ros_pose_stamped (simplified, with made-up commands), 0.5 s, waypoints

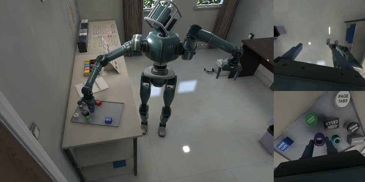R 474 -540 885, -1 0 -100, -38 -92 0, 38. L 313 475 1216, 0 0 -100, 0 -100 0, 110. Base. Camera 1370 -10 1984, -72 -11 -68, -15 99 0
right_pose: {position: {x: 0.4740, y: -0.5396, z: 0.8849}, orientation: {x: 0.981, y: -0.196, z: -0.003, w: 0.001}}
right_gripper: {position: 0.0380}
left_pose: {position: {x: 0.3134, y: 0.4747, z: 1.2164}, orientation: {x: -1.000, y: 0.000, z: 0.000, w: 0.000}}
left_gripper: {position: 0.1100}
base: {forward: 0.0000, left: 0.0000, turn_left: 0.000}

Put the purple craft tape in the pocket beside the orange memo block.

right_pose: {position: {x: 0.3817, y: -0.6059, z: 0.9183}, orientation: {x: 0.981, y: -0.192, z: -0.005, w: -0.004}}
right_gripper: {position: 0.0280}
left_pose: {position: {x: 0.3132, y: 0.4747, z: 1.2162}, orientation: {x: -1.000, y: 0.000, z: 0.000, w: 0.000}}
base: {forward: -0.0001, left: 0.0000, turn_left: 0.000}
